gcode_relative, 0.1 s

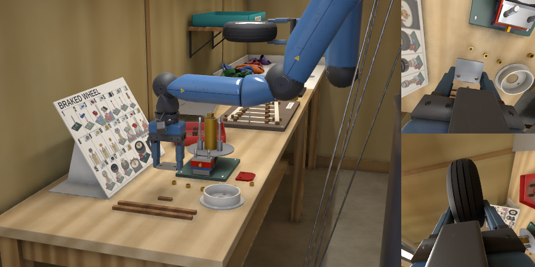R 334 -492 401, 100 5 0, 0 0 -100, 68. L 558 160 81, 0 -1 -100, -100 9 -1, 60. Camera 179 1456 556, 21 -94 -28, -98 -21 -1

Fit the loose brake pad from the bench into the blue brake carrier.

T1 G91 G1 X0.0 Y0.0 Z0.0 A0.0 B0.0 C0.0 S57.7
T2 G91 G1 X-8.2 Y-13.8 Z13.7 A-0.4 B0.0 C0.2 S49.6
